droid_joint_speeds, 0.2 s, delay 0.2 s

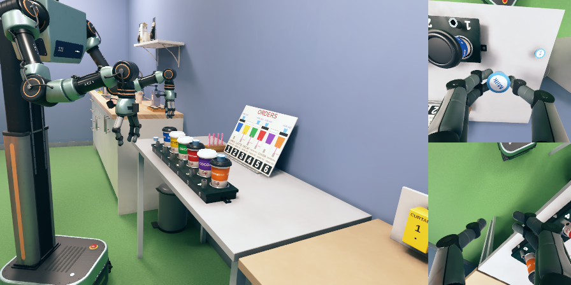R joints 22 21 89 20 -111 -73, 519 -363 203, 0 0 -100, 30 96 0, 45, tips 0 -32 146, 12 31 147, -12 31 147. L joints 22 13 89 12 -111 -59, 527 315 190, 1 0 -100, -51 86 0, 21, tips 0 20 145, 12 -19 147, -12 -18 146. Torso joints 915. Base. Camera 864 -1324 459, -4 97 -24, 100 5 7

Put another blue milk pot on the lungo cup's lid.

[0.00, 0.00, 0.00, 0.00, 0.00, 0.00, 0.64, 0.000, 0.000, 0.000, 0.000, 0.000, 0.000, 0.000, 0.000, 0.000, 0.18, -0.55, -0.33, -0.53, 0.15, 0.06, 0.95, 0.000, 0.000, 0.000, 0.000, 0.000, 0.000, 0.000, 0.000, 0.000, 0.000, 0.000, 0.000, 0.00]
